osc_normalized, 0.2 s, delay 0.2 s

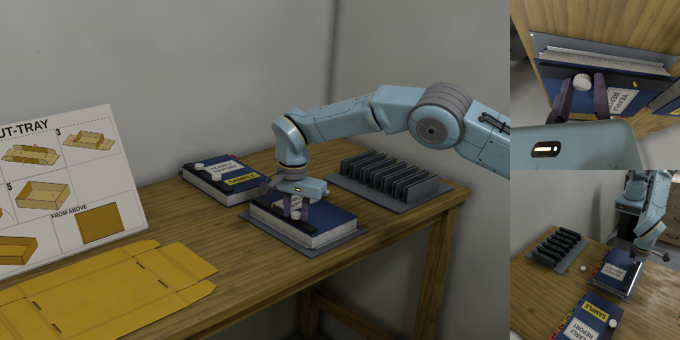R 712 224 867, 0 1 -100, 93 37 0, 31. Base. Camera -179 1120 1531, 68 -60 -41, -65 -76 3

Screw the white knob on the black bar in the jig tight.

[-0.037, 0.019, 0.000, 0.001, 0.003, 0.676, 0.13, 0.000, 0.000, 0.000]
